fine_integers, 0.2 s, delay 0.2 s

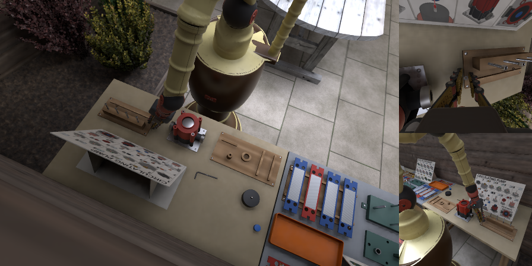R 443 -186 824, 1 -37 -93, 0 -93 37, 16. Base. Camera 827 124 1756, -41 -9 -91, -39 92 8
44287,-18551,82423,27636,-42,90,1613,0,0,0

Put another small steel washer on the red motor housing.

44369,-18626,82234,27623,-52,98,0,-2,-1,-1
